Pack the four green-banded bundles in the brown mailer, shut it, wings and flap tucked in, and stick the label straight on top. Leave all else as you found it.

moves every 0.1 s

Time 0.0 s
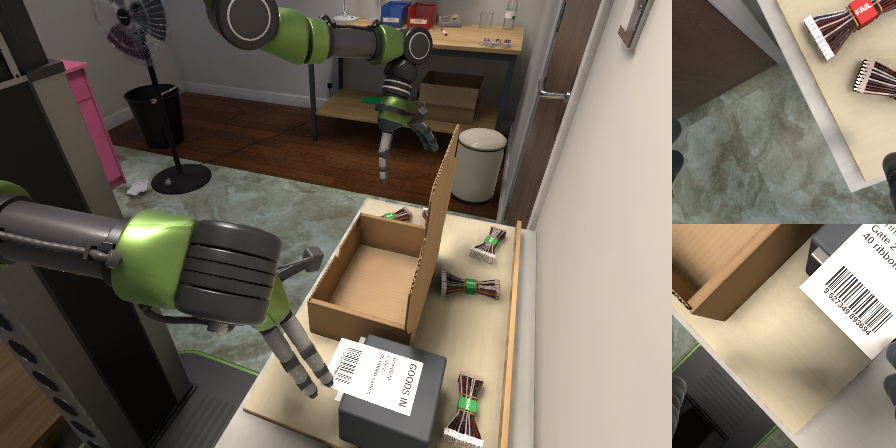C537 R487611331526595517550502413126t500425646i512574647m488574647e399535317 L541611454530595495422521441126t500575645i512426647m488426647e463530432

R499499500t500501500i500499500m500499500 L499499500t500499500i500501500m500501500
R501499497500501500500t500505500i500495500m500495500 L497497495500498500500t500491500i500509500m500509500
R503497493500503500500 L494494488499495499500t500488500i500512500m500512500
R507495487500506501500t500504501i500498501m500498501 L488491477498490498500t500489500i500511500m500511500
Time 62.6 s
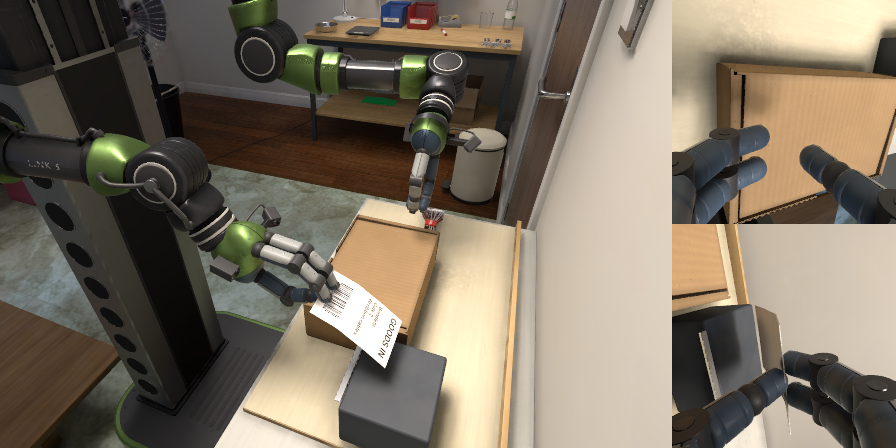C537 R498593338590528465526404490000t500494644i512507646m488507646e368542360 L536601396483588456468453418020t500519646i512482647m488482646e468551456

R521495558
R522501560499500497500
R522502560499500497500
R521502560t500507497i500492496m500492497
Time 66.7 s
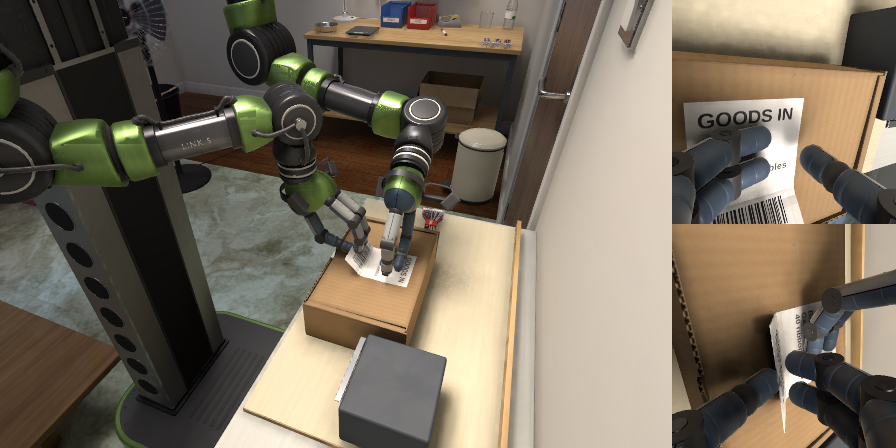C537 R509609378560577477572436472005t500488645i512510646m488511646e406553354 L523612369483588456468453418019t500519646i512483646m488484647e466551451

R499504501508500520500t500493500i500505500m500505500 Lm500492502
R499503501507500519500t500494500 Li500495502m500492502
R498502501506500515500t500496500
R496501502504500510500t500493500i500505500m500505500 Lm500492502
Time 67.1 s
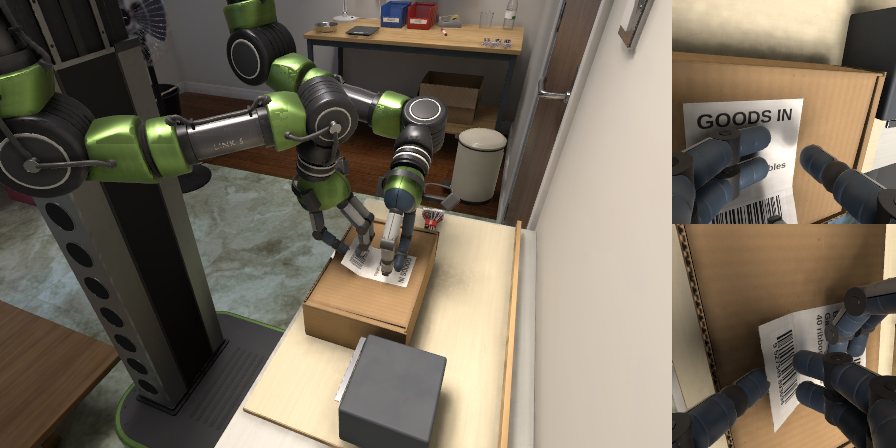C537 R508611378542589484583455467015t500482645i512514646m488515646e416553358 L523611369483588456468453418019t500519646i512483646m488483647e466551451

R493498503t500493500 Lm500491502
R490495504t500491500i500506500m500505500
R486493505t500491500i500505500m500505500
R482493506499500498500t500490500i500506500m500506500 Li500494502
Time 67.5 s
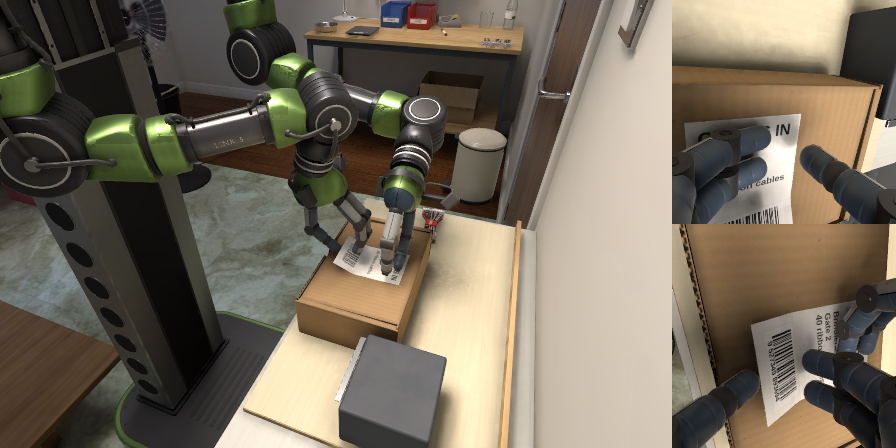C537 R505609379539591485584458467031t500473645i512521646m488521646e416553358 L523611369483588456468453418020t500519646i512483646m488482647e466551451

R481495507t500496500
R483499507499500497500t500498500i500506500m500506500
R487505505499500497500t500501500
R490511504499500497500t500498500i500506500m500506500
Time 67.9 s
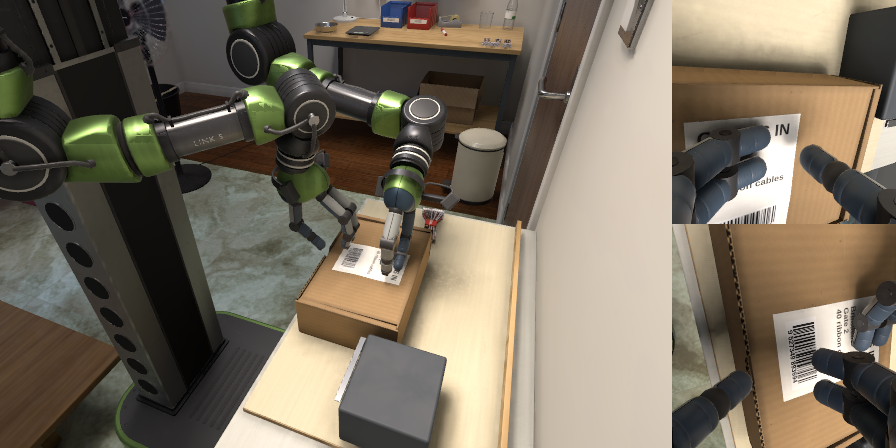C537 R500609381542589484583455468039t500470645i512526646m488526646e410553356 L523611369483588456468453418020t500519646i512483646m488482647e466551451

R495515502 Li500494502
R498516501t500496500i500505500m500505500
R502516499t500496500i500505500m500505500
R503515499t500496500 Lm500493502
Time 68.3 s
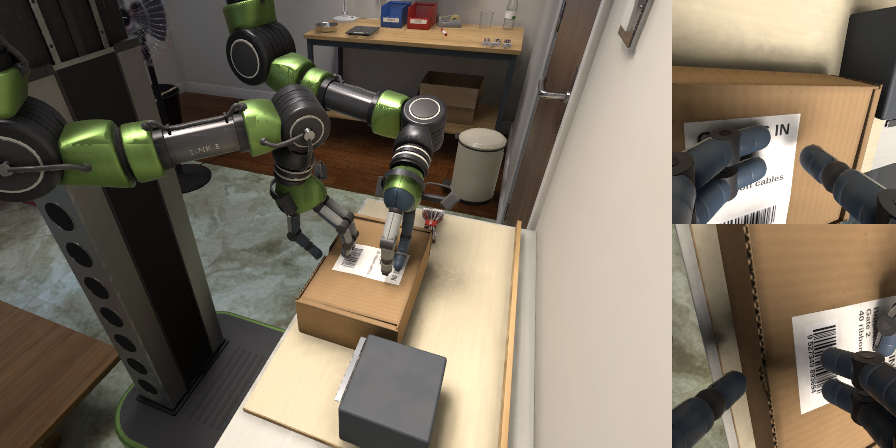C537 R499615381544588483582453468049t500466645i512533646m488533646e408553355 L523611369483588456468453418020t500519646i512483646m488482647e466551451

R503513499t500496500i500504500m500504500 Li500493502
R502511499
hold
Ri500501501
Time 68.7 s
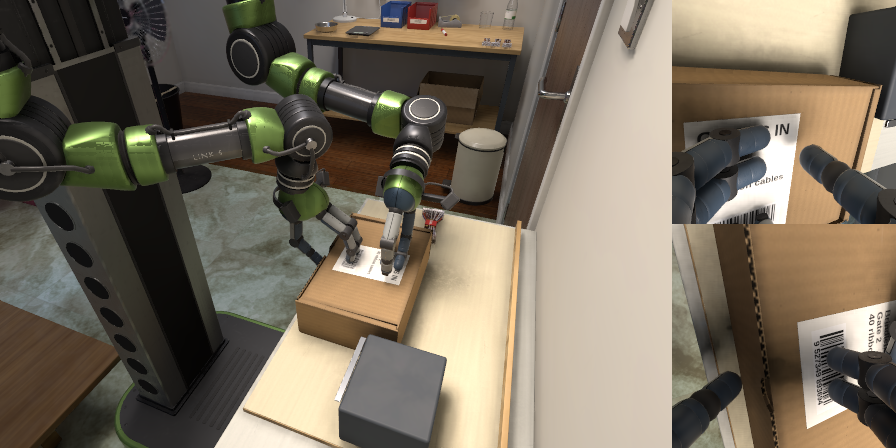C537 R500618381544588483582453468056t500463645i512536646m488536646e409553356 L523611369483588456468453418020t500519646i512482647m488481647e466551451

hold
hold
R500493499m500499501 L499492501i500493502
R499482498500500501500 L499481505500500499500t500504500i500488502m500489502
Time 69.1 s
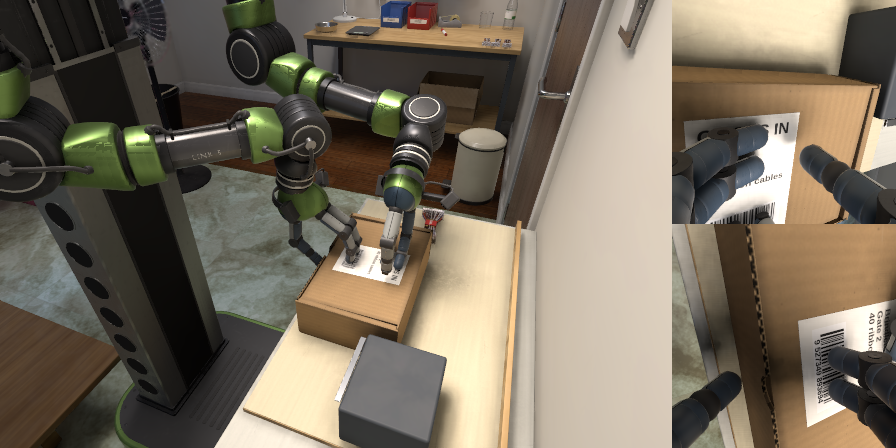C537 R500617381544588483582453468056t500463645i512537647m488536647e409553356 L523610369483588456468453418024t500519646i512479648m488478648e466551451

R495467493500500500500 L498470519499500495500t500513500i500480500m500481500
R487458487499500498500 L497466535498499490500t500514500i500488499m500488499
R476457477498500497500 L496469551498499486500i500495498m500495498
R468461469498500495500 L496473558497499483500i500501499m500501499
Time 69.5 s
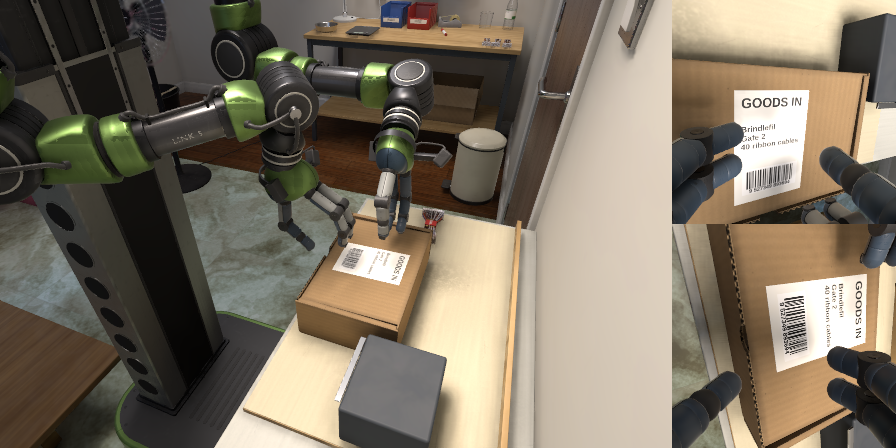C537 R495603375546587482581451469056t500463645i512536647m488536647e404552354 L523599381494589454463456418050t500533646i512466647m488465647e456553457

R465466464498500495500 L497477561497499483500
R466470464498500495500 L497480559498499483500t500501500
R472475469497500496500 L498484550499499486500
R479481476498500497500 L499488538499499489500
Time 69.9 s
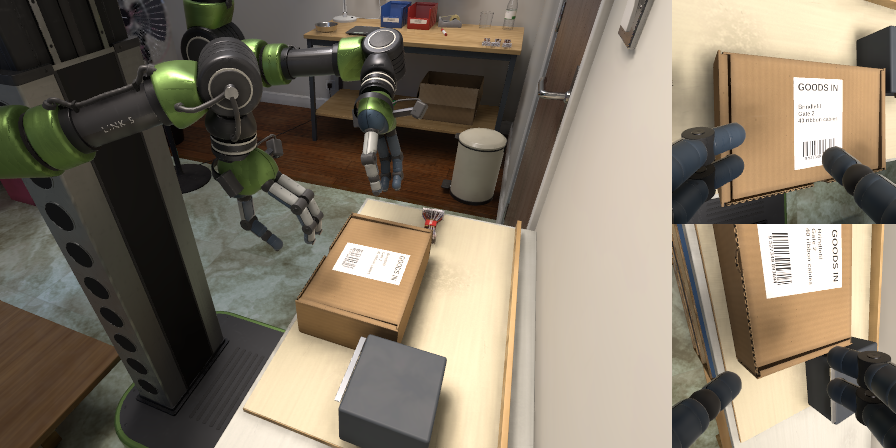C537 R485594365551584481579446470056t500463645i512536647m488536647e388549351 L522593399511587452457460419050t500534646i512467647m488466647e441552463

R488488486498501498500 L500493523
R494495494 L500497511500500497500
hold
hold
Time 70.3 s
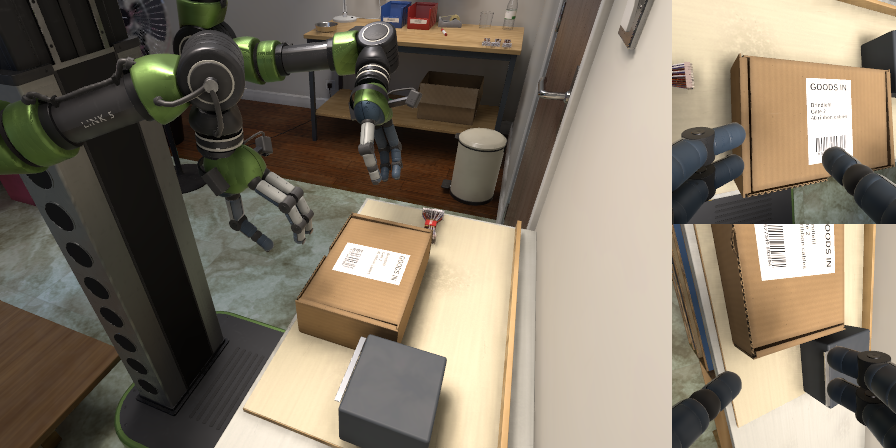C537 R482591361552583480577444470056t500463645i512536647m488536647e383548351 L522591405516586451455462419051t500534646i512467647m488466647e437552463

hold
hold
hold
hold
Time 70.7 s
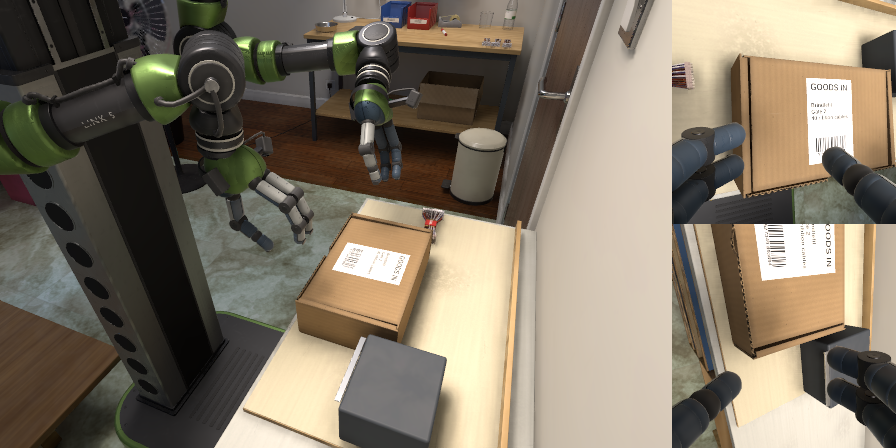C537 R482591361552583480577444470056t500463645i512536647m488536647e383548351 L522591405516586452455463419051t500534646i512467647m488466647e437552463

hold
hold
hold
hold
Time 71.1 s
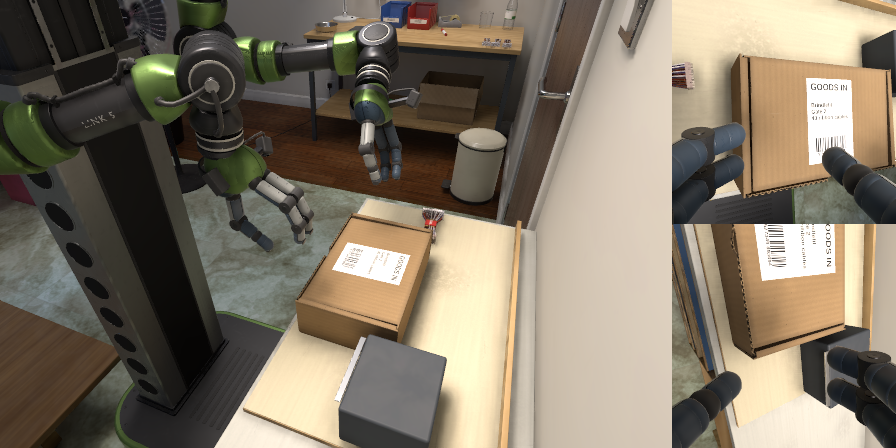C537 R482591361552583480577444470056t500463645i512536647m488536647e384548351 L522591405516586452455463419051t500534646i512467647m488466647e437552463

done
